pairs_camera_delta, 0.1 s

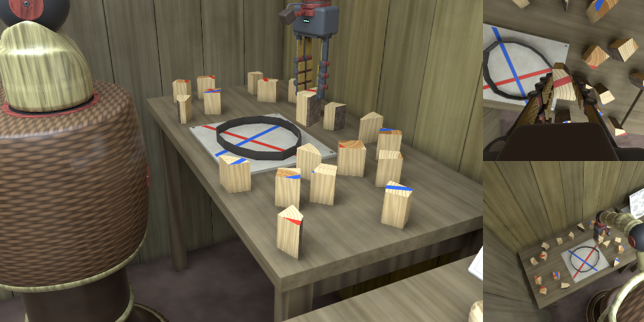R 161 -166 1024, 3 90 44, 62 33 -71, 38. Base. Camera 497, -1 -90 -44

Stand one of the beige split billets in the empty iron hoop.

position x=-35 y=-7 z=+21 rotation rx=+0.4 ry=+5.7 rz=+3.2 grip=-5 | base forward=+0 left=+0 turn_left=+0.0
